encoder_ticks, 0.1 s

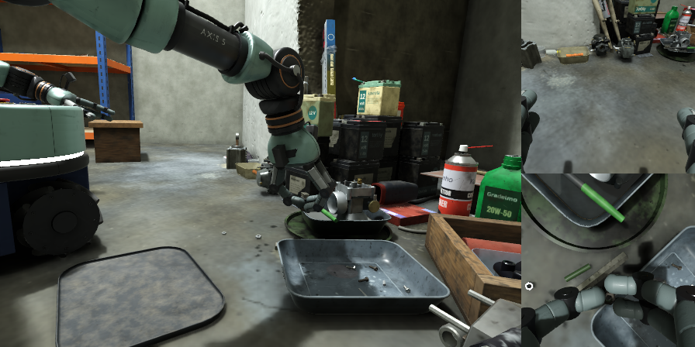R joints -2 29 77 26 -58 78, 466 -468 86, 32 -10 -94, 10 -98 14, 2, tips 0 -11 130, 12 5 130, -12 11 131. L joints -33 38 104 114 -30 -3, 405 261 224, 69 -61 -39, -66 -75 0, 126, tips 0 75 145, 12 -74 147, -12 -74 147. Torso joints 132. Camera 16 -761 251, 73 66 -20, 67 -74 3
2029,2383,2925,2341,1392,2938,2,0,-11,130,12,5,130,-12,11,131,1678,2476,3231,3350,1706,2013,126,0,75,145,12,-74,147,-12,-74,147,132

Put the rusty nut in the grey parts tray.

2010,2442,2881,2413,1445,2924,0,0,-9,129,12,5,130,-12,8,129,1677,2476,3232,3349,1707,2013,126,0,75,145,12,-74,147,-12,-74,147,132
